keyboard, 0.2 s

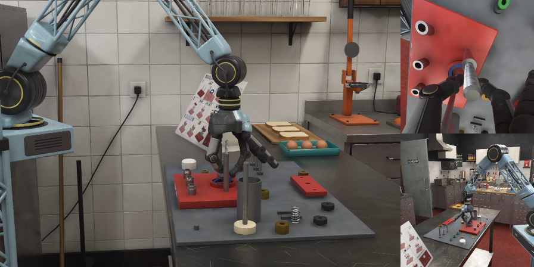R 80 391 1397, 1 100 0, 92 -1 38, 4, tips 0 -17 176, 30 127 155, 0 11 175, -30 127 155. Base. Camera 465, 0 20 98, 100 0 0

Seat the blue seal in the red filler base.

> d3 r1 x4
